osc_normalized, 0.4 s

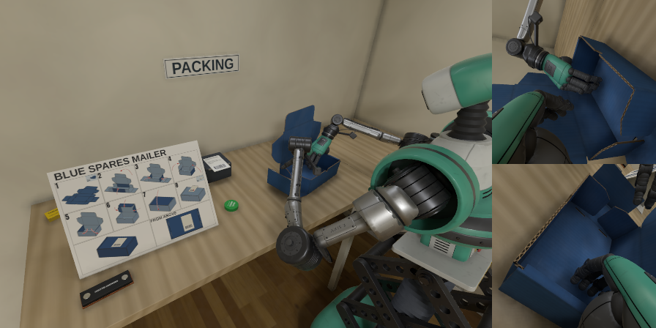R 546 -126 821, 7 -7 -99, -10 99 -8, 65, tips 15 6 125, 21 87 125, 4 87 125, -12 83 121, -26 82 111. L 517 85 926, 60 -4 -80, -5 100 -9, 96, tips 15 12 123, 21 -106 124, 4 -106 125, -12 -107 122, -28 -103 103. Base. Camera -75 791 1456, 67 -52 -52, -60 -80 3

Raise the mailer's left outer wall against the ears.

[0.000, 0.000, 0.000, 0.000, 0.000, 0.000, -0.42, 0.000, -0.008, 0.000, 0.000, 0.006, -0.002, 0.000, 0.000, 0.000, 0.000, 0.000, 0.000, 0.000, 0.000, 0.000, -0.047, 0.206, 0.135, -0.149, 0.107, -0.077, -1.00, 0.000, 0.000, 0.000, 0.000, 0.000, 0.000, 0.000, 0.000, 0.000, 0.000, 0.000, 0.000, 0.000, 0.000, 0.000, 0.000, 0.000, 0.000]
